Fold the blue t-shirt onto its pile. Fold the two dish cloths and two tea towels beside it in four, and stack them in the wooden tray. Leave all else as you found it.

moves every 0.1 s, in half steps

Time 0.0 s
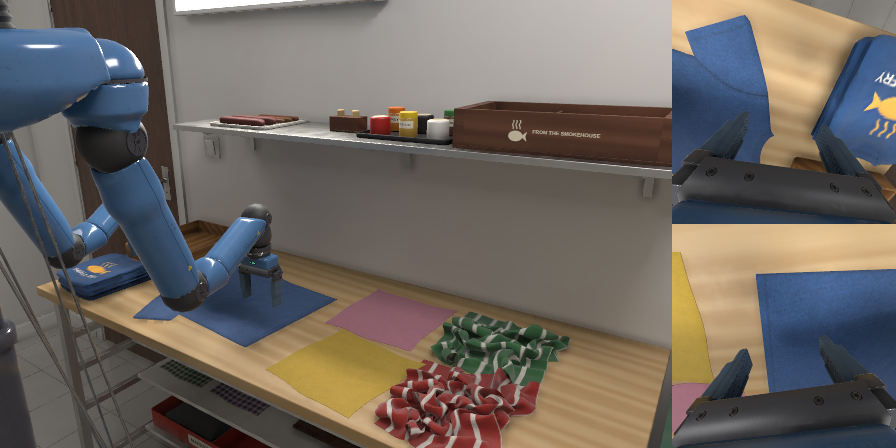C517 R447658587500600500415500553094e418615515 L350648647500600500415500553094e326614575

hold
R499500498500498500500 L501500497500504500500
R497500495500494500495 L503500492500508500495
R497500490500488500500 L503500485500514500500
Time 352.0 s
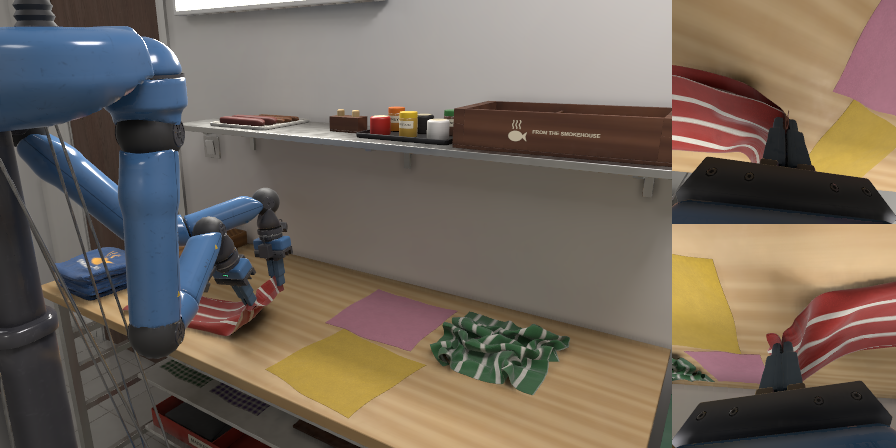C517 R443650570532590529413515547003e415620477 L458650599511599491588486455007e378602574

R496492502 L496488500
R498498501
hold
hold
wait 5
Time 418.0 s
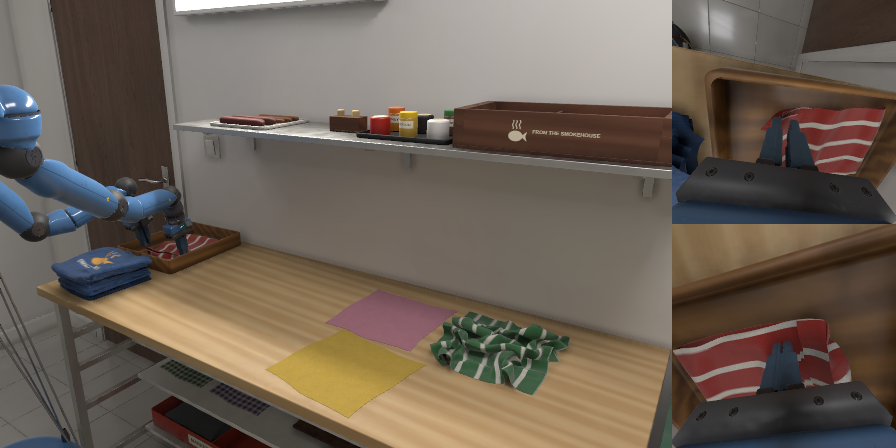C517 R355676727509599512444515418002e329605644 L319666732513597519555477580012e257626668

L530510536485500510496
L530514536485500510500
L525516532485500510500
L517518520487500509500
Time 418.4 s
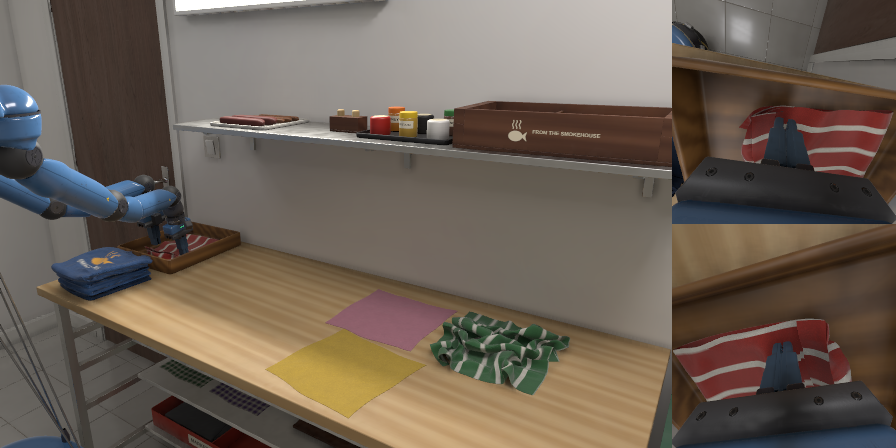C517 R355676727509599512444515418002e329605644 L326669740504600506557493582005e268610680

L510516511490500507500
L503518505495500503500
L501518502496500502504
L500518500498500501504
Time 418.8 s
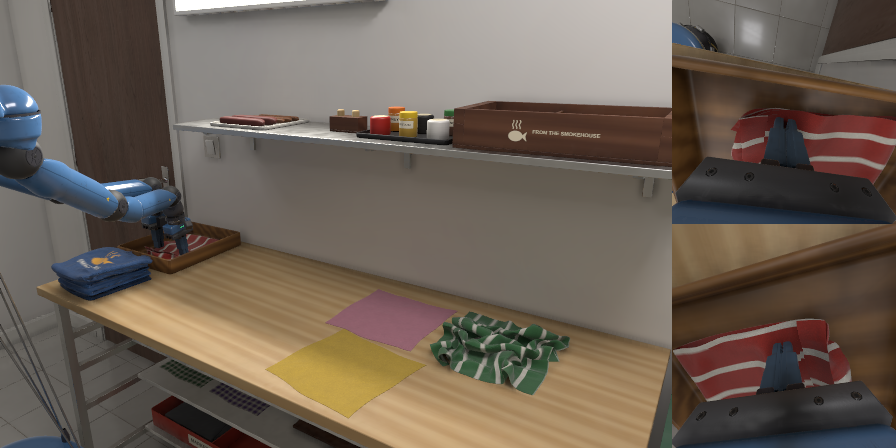C517 R355676727509599512444515418002e329605644 L327673742500600501557499582005e272600685

L500514500498500501504
L500512500498500501504
L503508501498500501503
L498506496498500501497
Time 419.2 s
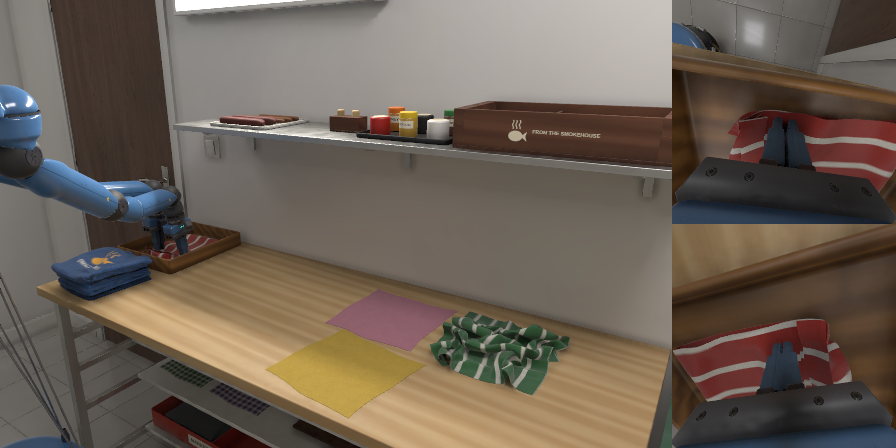C517 R355676727509599512444515418002e329605644 L327675742500600500557501582008e274596687

L496504493
L494504489496500502500
L493504486496500505500
L488504481496500505506
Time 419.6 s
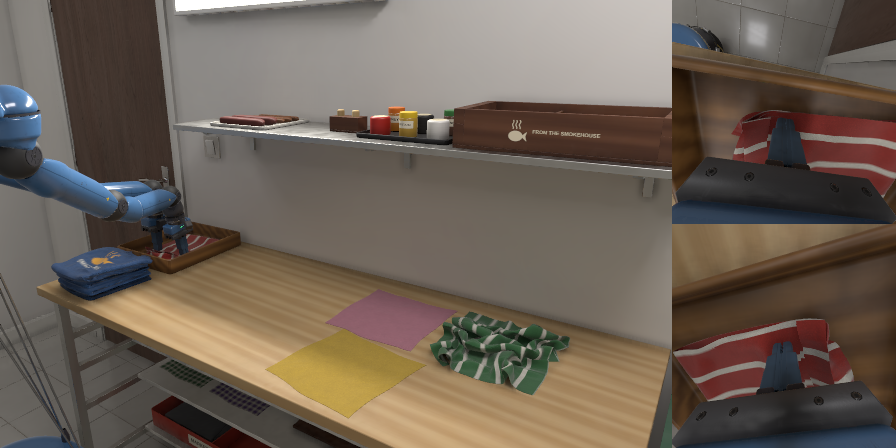C517 R355676727509599512444515418002e329605644 L326675740498600498557503582000e273599686

L485502476493500504500
L484502474491500505500
L485502476490500507500
L485500476490500507500
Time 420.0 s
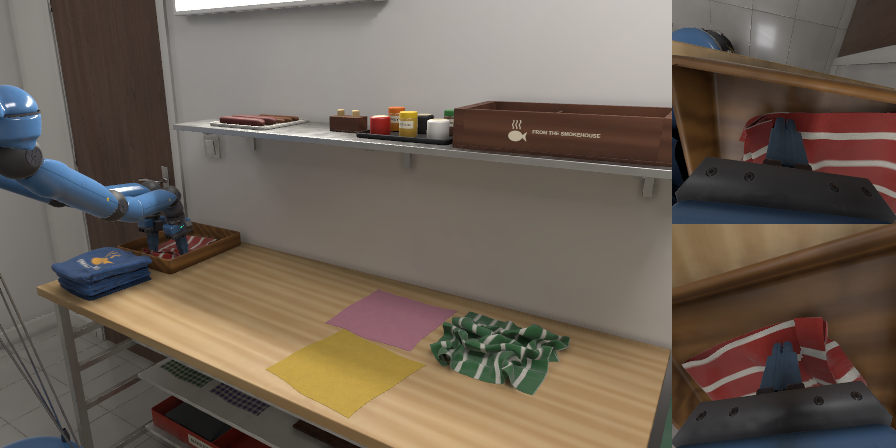C517 R355676727509599512444515418002e329605644 L323675735494600492556510582002e271603683

L485500476490500507500
L484502474
L484502474496500502500
L484504474
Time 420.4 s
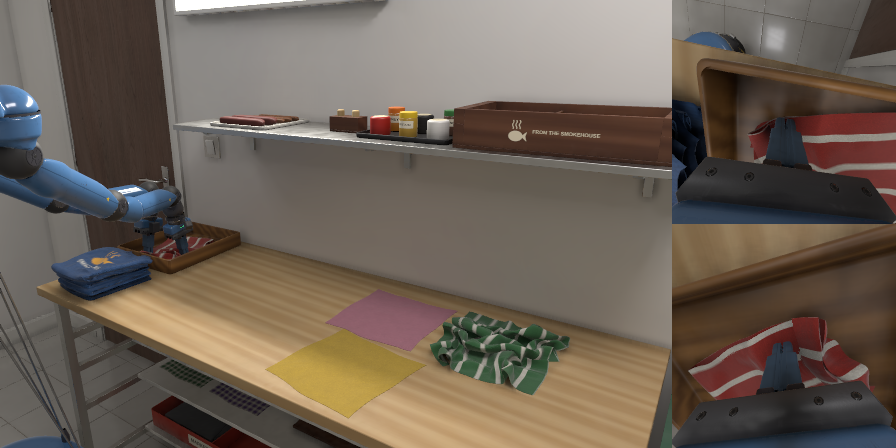C517 R355676727509599512444515418002e329605644 L320675730491599488556515581002e269609680

L484504474
L484506473502500499500
L484506474
L485506476504500498500
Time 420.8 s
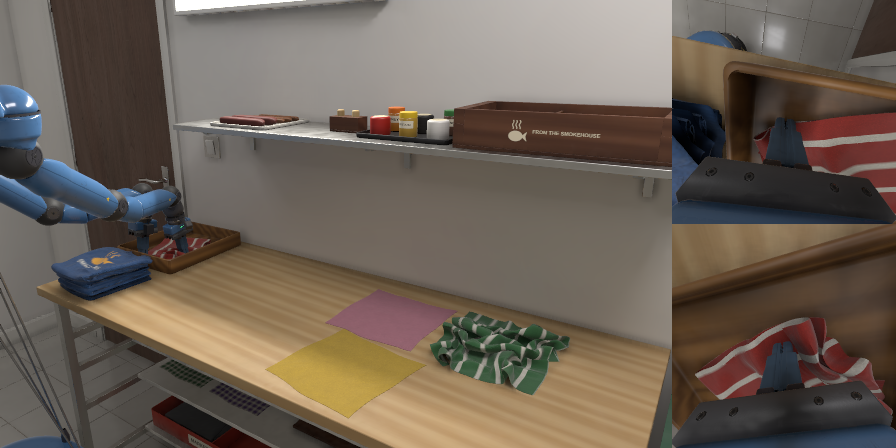C517 R355676727509599512444515418002e329605644 L317675724492599489556514582002e264617675

R502506499 L484506479505500497500
L486500482509500495500
L492494488512500494500
L497486495513500491500
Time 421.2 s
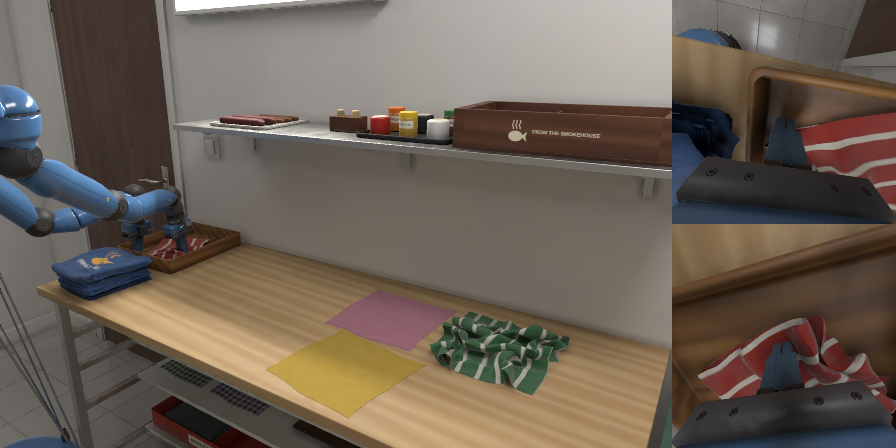C517 R355676727509599512444515418002e329605644 L314675720497600496557505582002e258625668

L499480498512500492500
L500482500508500494500
L501486502507500496500
hold
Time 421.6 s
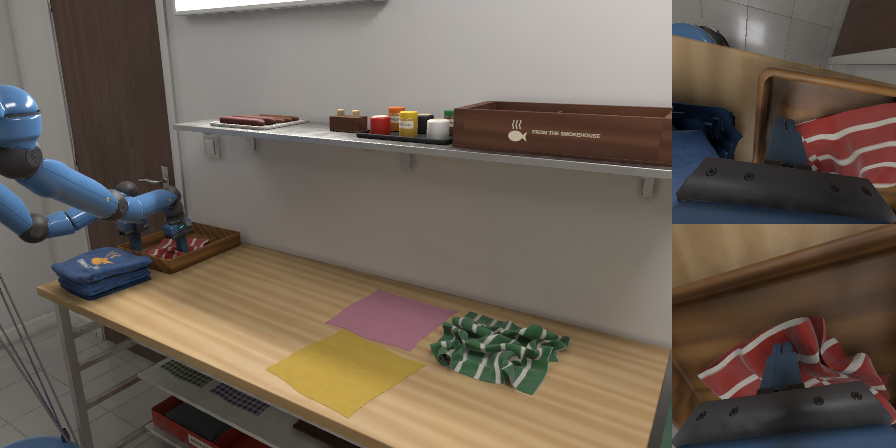C517 R355676727509599512444515418002e329605644 L314671720502600503557497582002e255628665

hold
hold
hold
R501496497500500500505 L501494502500500500505
R501486497500500500506 L501490502502500499507
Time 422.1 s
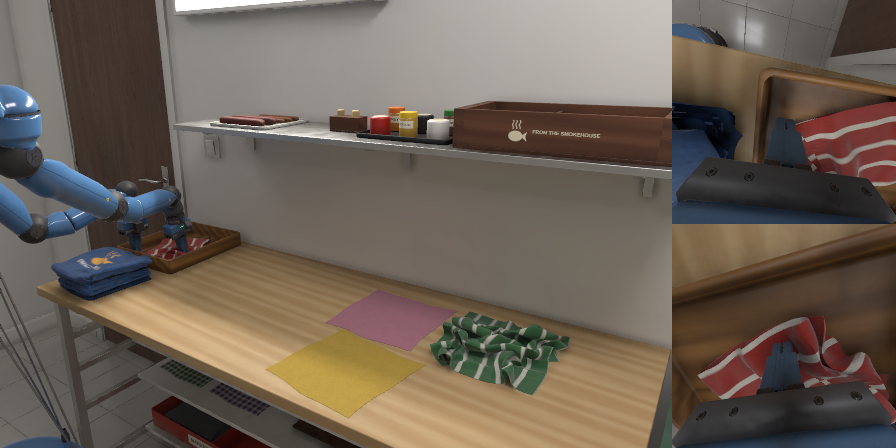C517 R355675727509599512444515418002e329605644 L314670720502600504557496582002e256628665

R501472497 L499484503
R498460496502500499504 L499480503502500499509
R495456491 L499478507501500497500
R494454488501500497505 L500480509501500497506
